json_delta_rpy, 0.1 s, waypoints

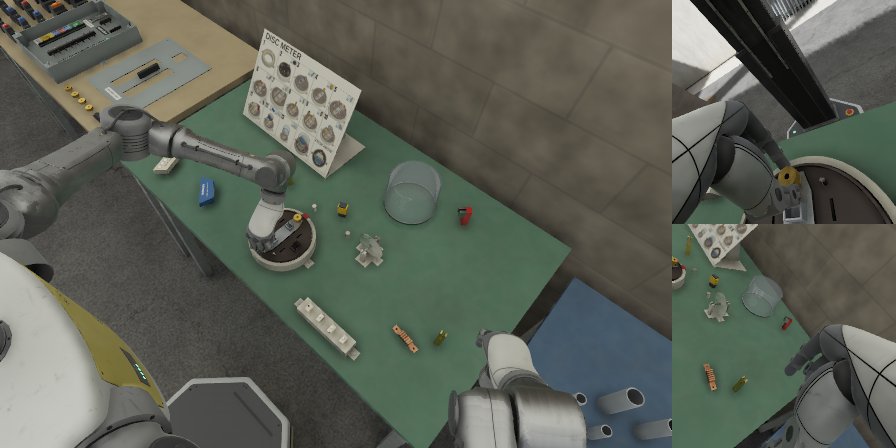R 525 -439 312, 0 0 -100, 87 50 0, 54, tips 11 2 134, 16 99 135, 7 47 80, -11 43 71. L 507 150 68, 1 -1 -100, 94 34 0, 7, tips 16 -34 134, 16 -68 135, 7 -47 71, -11 -45 63. Base. Camera 229 -372 1044, 39 36 -84, 68 -73 1

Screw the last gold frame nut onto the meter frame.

{"right": {"position": {"x": -0.4, "y": 0.7, "z": 0.2}, "rotation": {"roll": -0.1, "pitch": -0.1, "yaw": 0.3}, "grip": 0.53, "thumb": {"thumb_x": 0.0, "thumb_y": -0.1, "thumb_z": 0.0}, "index": {"index_x": 0.0, "index_y": 0.1, "index_z": 0.0}, "middle": {"middle_x": 0.0, "middle_y": 0.4, "middle_z": -0.2}, "ring": {"ring_x": 0.0, "ring_y": 0.1, "ring_z": -0.6}}, "left": {"position": {"x": 0.1, "y": -0.7, "z": 1.1}, "rotation": {"roll": 0.4, "pitch": 0.5, "yaw": -17.6}, "grip": 0.00, "thumb": {"thumb_x": -1.0, "thumb_y": -2.2, "thumb_z": -0.9}, "index": {"index_x": 0.5, "index_y": 6.3, "index_z": -2.0}, "middle": {"middle_x": 0.0, "middle_y": 0.0, "middle_z": -2.0}, "ring": {"ring_x": 0.0, "ring_y": -0.2, "ring_z": -0.2}}, "base": {"forward": -0.6, "left": -0.7, "turn_left": 0.0}}
